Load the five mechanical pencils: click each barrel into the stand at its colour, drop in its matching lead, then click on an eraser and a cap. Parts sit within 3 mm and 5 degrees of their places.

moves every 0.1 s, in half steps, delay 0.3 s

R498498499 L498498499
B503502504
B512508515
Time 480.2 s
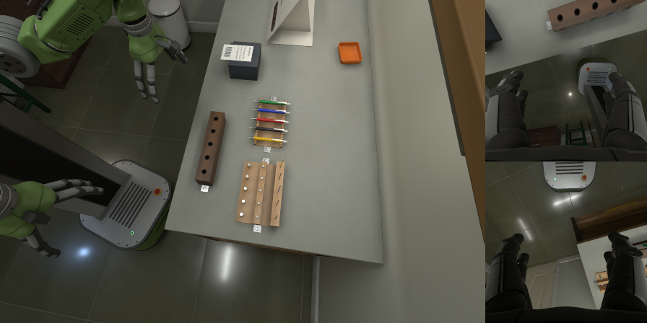C568 R399622272500600500544500590126t518426647i518574647m482574647r482426647e327587269 L441622367500600500456500410126t518574647i518426647m482426647r482574647e369586359

B524516531
B536523546
B544529557
B550534564
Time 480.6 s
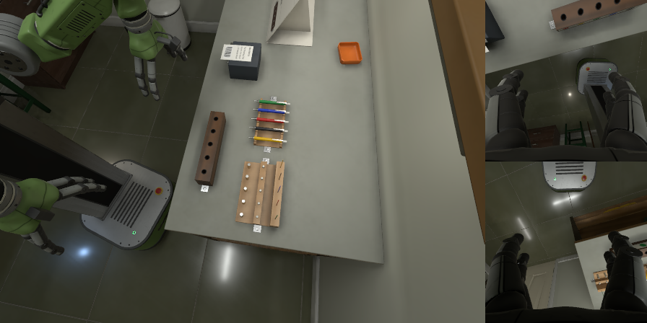C568 R405621275501600500540500592126t518426647i518574647m482574647r482426647e335587270 L442620372501600500460501408126t518574647i518426647m482426647r482574647e373586362

B552537568
B551536566
B546532561
R488496502 L488496502 B539526551
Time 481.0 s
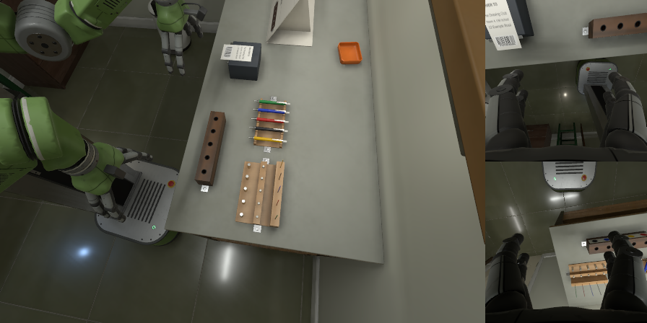C568 R437622296500600500523500597126t518426647i518574647m482574647r482426647e367587279 L457622398500600500477500403126t518574647i518426647m482426647r482574647e388586375

B529520539
B518512524
hold
hold
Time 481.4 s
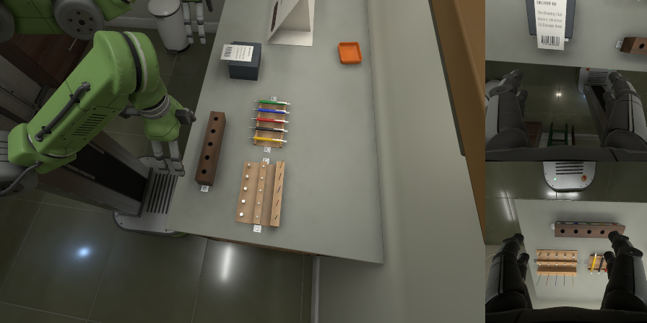C568 R459622319499600499509501600126t518426647i518574647m482574647r482426647e392586290 L464622423500600500491500400126t518574647i518426647m482426647r482574647e399586389

hold
hold
hold
hold
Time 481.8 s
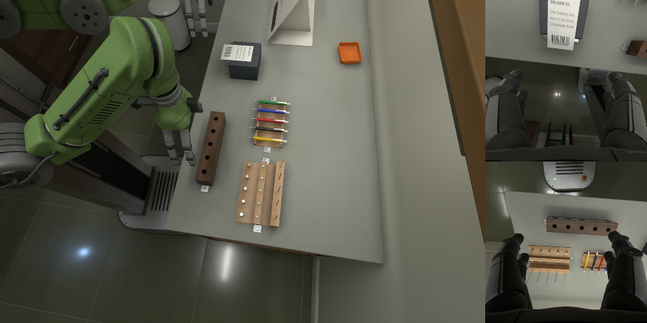C568 R460621320500600500507500600126t518426647i518574647m482574647r482426647e394587291 L463621424500600500493500400126t518574647i518426647m482426647r482574647e399586390

hold
hold
hold
hold
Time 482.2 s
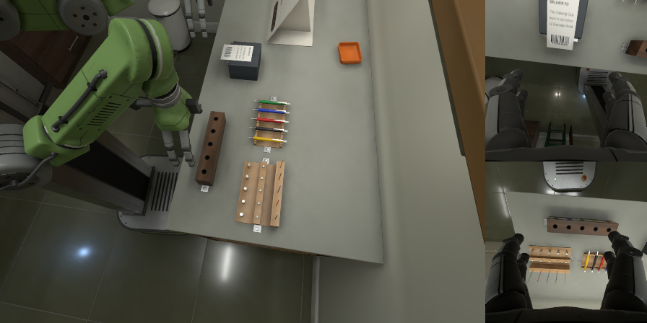C568 R461622321500600500507500600126t518426647i518574647m482574647r482426647e395587292 L464622425500600500493500400126t518574647i518426647m482426647r482574647e400586390

R504502486500488500500t500502500i500499500m500499500r500501500 L517500490t500498500i500502500m500502500r500498500
R514508476499474502500t500507500i500493500m500493500r500507500 L541504480t500493500i500507500m500507500r500493500
R519510469501464503500t500512500i500488500m500488500r500512500 L551508471500502500500t500488500i500512500m500512500r500488500
R520510467499460502500t500511500i500489500m500489500r500511500 L549510466t500489500i500511500m500511500r500489500
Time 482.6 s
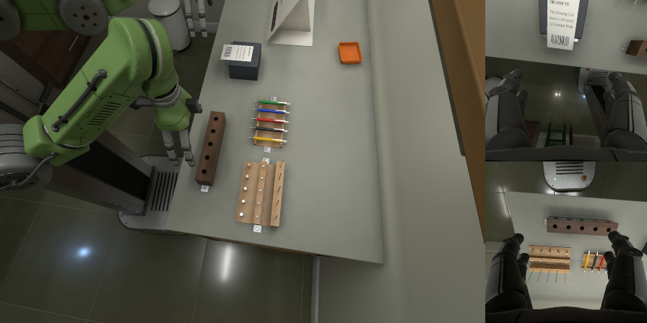C568 R461622320500600500504500600126t518427647i518573647m482573647r482427647e395587292 L464622424500600500493500400126t518573647i518426647m482426647r482573647e401586391

R517510468499460502500t500509499i500490499m500490499r500510499e510502498 L542512461t500491500i500511500m500511500r500489500
R515508469499460502500t500506500i500489500m500489500r500511500e513506499 L538512460501502498500t500494500i500511500m500511500r500489500e513504499
R515508469500460500500t500504500i500489500m500489500r500511500e512508498 L535514456t500496500i500511500m500511500r500489500
R514506471500458500500t500505500i500488500m500488500r500512500 L536514454t500495500i500511500m500511500r500489500
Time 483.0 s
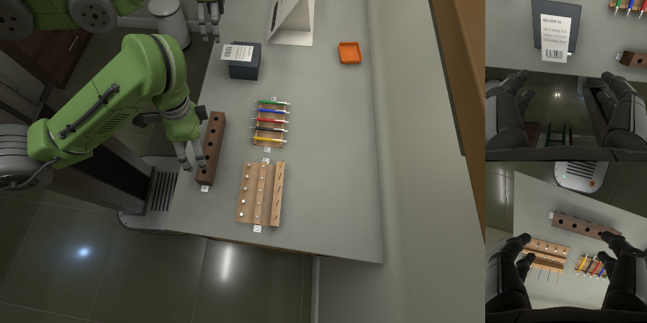C568 R465624314498600499477500597104t518440647i518560647m482560647r482440647e397586291 L475624418499600500492500400104t518560647i518440647m482440647r482560647e407587391

R514508471497458501500t500507500i500489500m500489500r500511500 L534516454498502499500t500493500i500511500m500511500r500489500
R515506474497458501500t500508500i500489500m500489500r500511500 L534516455t500492500i500511500m500511500r500489500
R515508474497460501500t500509500i500488500m500488500r500512500 L534518455501502498500t500491500i500512500m500512500r500488500
R513508473497460501500t500509500i500488500m500488500r500512500 L532520455501502498500t500491500i500512500m500512500r500488500
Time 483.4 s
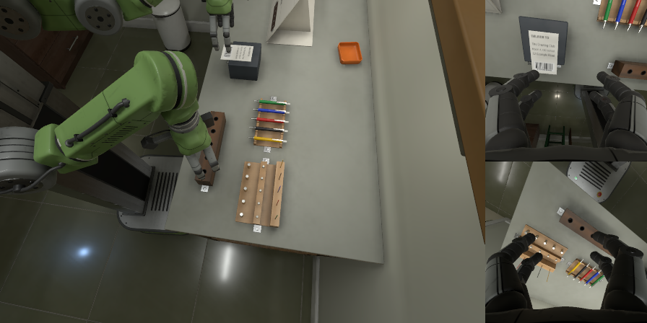C568 R469626308497600498450500586083t518447647i518546647m482546647r482454647e399586290 L483627409499600500491500400084t518553647i518454647m482454647r482546647e412587390

R513508475499460502500t500509500i500488500m500488500r500512500 L531518452t500491500i500512500m500512500r500488500
R513506475500460500500t500509500i500488500m500488500r500512500 L531518452499502497500t500492500i500512500m500512500r500488500
R513506475498458499500t500511500i500487500m500487500r500513500 L530518454t500489500i500513500m500513500r500487500
R513506475496458500500t500512500i500487500m500487500r500513500 L528520453500504500500t500488500i500512500m500512500r500488500
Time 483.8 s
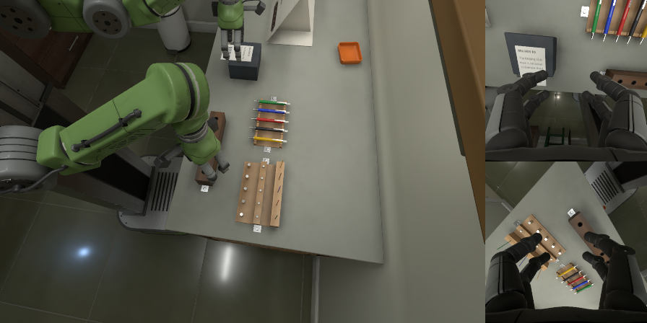C568 R472628303496600496427500568058t518458647i518532647m482532647r482468647e401585290 L490632400499600500490500401058t518542647i518467647m482467647r482533647e416588388

R513506475497458501500t500512500i500489500m500489500r500511500 L528520453t500488500i500506500m500506500r500494500
R514506476498460499500t500512500i500494500m500494500r500506500 L528522453t500487500i500505500m500505500r500495500
R513508475498460499500t500512500i500496500m500496500r500504500 L526522452499502497500t500496499i500506498m500506498r500494498
R512508477498460499500t500503499i500494498m500494498r500506498 L526522452t500489496i500519493m500519493r500481493
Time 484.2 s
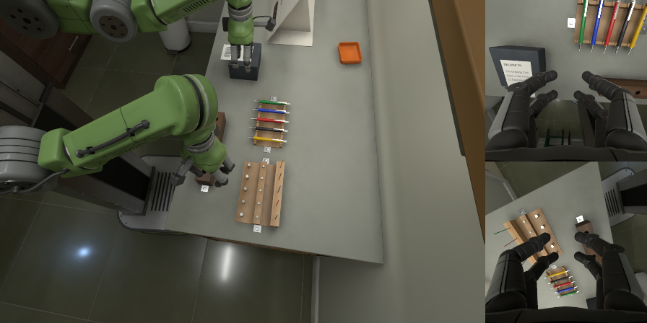C568 R475629297497600494410500543029t518472647i518518647m482518647r482482647e403584289 L496636390499600501488501401031t518528647i518481647m482481647r482519647e422589386

R513506475498458499500t500511495i500481492m500481492r500519492 L526522452499502497500t500495500i500500499m500500499r500500499
R513506475496458498500t500504500i500501500m500501500r500499500 L526522452t500492498i500507497m500507497r500493497
R513506475496460498500t500508498i500493497m500493497r500507497 L526522452t500503501i500491503m500491503r500509503
R513506475498460499500t500496503i500510504m500507503r500493503 L526522452500502500500t500501501
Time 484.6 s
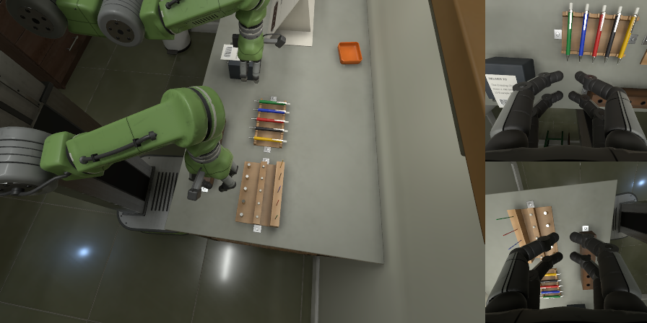C568 R478631292499600492401500515010t518483645i518509645m482509645r482491645e404583288 L503641380500600500487500401008t518516645i518492643m482492643r482508643e426590383

R513508475498458499500t500498501 L524524454
R513508473496458498500 L524526454499504497500
R513508475496458498500 L524526454
R513506473496460498500i500501500 L524528454
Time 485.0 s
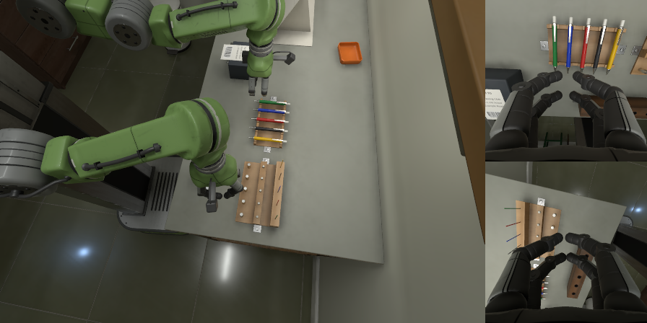C568 R482633287502600491401500486009t518485646i518511646m482511646r482489646e404583287 L508646371499600501486500401017t518517646i518485646m482484646r482516646e432590379

R513508473498460499500m500501500r500499500 L523528455
R515508469498460499500 L522530457501502498500
R517508470499460497500 L522532457
R517508470497460497500 L520534456498502499500
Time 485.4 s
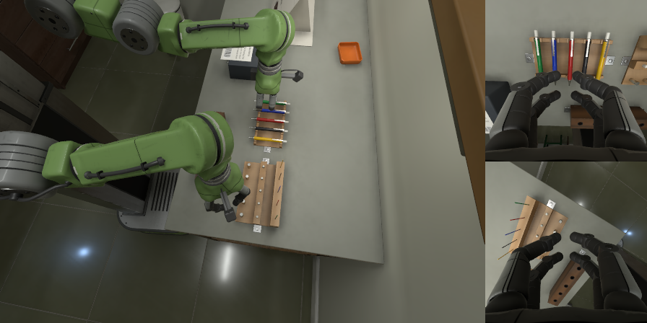C568 R485635282505599489409500458012t518485646i518514647m482513647r482487647e405583286 L514652361500600500484500401017t518517647i518484646m482484646r482516646e438590375

R513508473497464497500 L518536462
R512506477498470499500 L516536468499502497500
R510504482498478499500 L509534478
R507502488499486497500 L503530488
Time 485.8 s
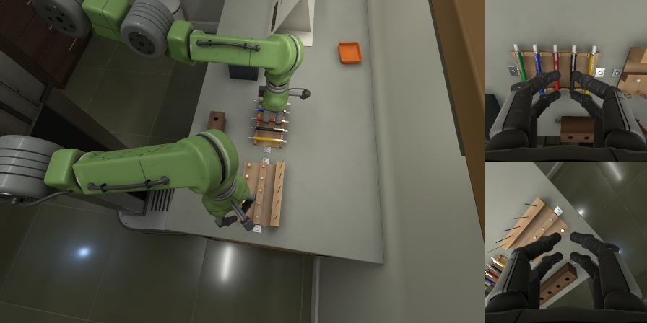C568 R489637276509599490425500434012t518485646i518514647m482514647r482486647e406583285 L518660353499600500483500401017t518517647i518484646m482484646r482516646e444588371

R501502492501492498500 L500516496
L498504499
R497498501500500500500
hold
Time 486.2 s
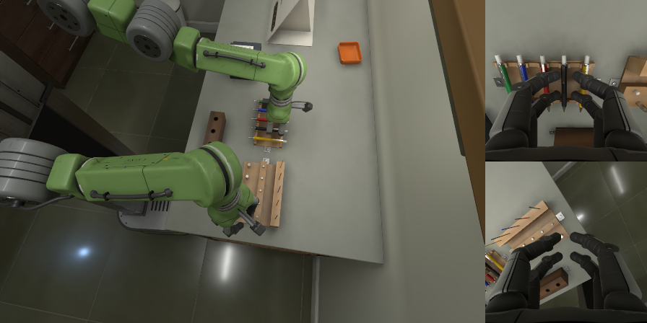C568 R491638272511599491433500426012t518485646i518514647m482514647r482486647e407584284 L520666349500600500482500402017t518517647i518484646m482484646r482516646e446588369

hold
hold
hold
hold
